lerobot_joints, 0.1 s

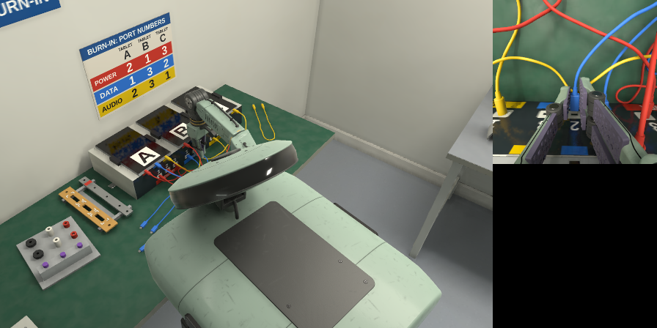R joints 64 99 -86 62 96 -98 -13, 769 -347 53, -1 0 -100, -20 98 1, 12. Torso joints 595. Base. Camera -282 353 1125, 55 -50 -67, -66 -75 1
{"j1.pos": 63.9, "j2.pos": 98.6, "j3.pos": -86.3, "j4.pos": 61.7, "j5.pos": 96.1, "j6.pos": -97.6, "j7.pos": -13.0, "grip.pos": 10, "t1.pos": 594.8, "forward.pos": 0.0, "left.pos": 0.0, "turn_left.pos": 0.0}

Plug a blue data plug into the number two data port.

{"j1.pos": 63.0, "j2.pos": 98.5, "j3.pos": -86.3, "j4.pos": 60.5, "j5.pos": 95.9, "j6.pos": -97.6, "j7.pos": -13.3, "grip.pos": 0, "t1.pos": 594.7, "forward.pos": 0.0, "left.pos": -0.1, "turn_left.pos": 0.0}
